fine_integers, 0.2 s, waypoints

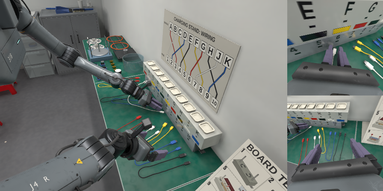R 460 -314 196, 72 27 -64, 35 -94 0, 94. L 643 17 40, 72 -45 -53, -53 -85 0, 19. Base. Camera 294 -663 713, 27 74 -61, 94 -34 1
46027,-31372,19626,-26724,-4823,-12526,9400,64340,1744,3974,24437,-6962,13490,1903,0,0,0

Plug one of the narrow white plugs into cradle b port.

45925,-31356,19528,-26709,-4781,-12528,9400,65022,1281,1974,24290,-6933,13637,1903,7,-3,3
